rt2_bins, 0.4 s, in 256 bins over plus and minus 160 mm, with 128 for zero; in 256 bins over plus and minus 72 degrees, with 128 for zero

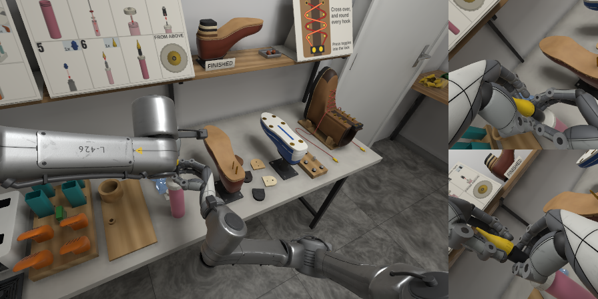R 626 9 218, 76 65 -4, 65 -76 0, 20, tips 15 30 134, 25 67 135, 6 67 135, -11 67 131. L 628 13 260, -2 -1 -100, -96 29 1, 35, tips 14 -25 134, 26 -76 135, 7 -76 135, -11 -43 71. Base. Camera 176 118 713, 64 -37 -67, -44 -89 7

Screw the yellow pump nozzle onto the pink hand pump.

0 128 128 128 128 128 128 242 128 128 129 128 128 128 128 128 128 128 128 128 129 127 128 129 127 203 170 128 128 128 128 128 128 128 128 128 128 128 128 128 128 128
